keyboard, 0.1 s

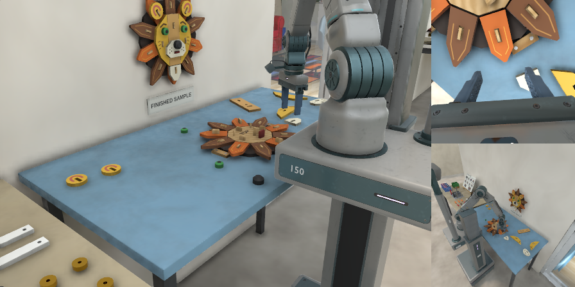R 254 399 1239, 0 100 -1, -37 0 93, 70. Base. Camera 1302, 0 39 92, 100 1 0

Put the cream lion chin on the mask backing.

> d6 f5 w17 q5
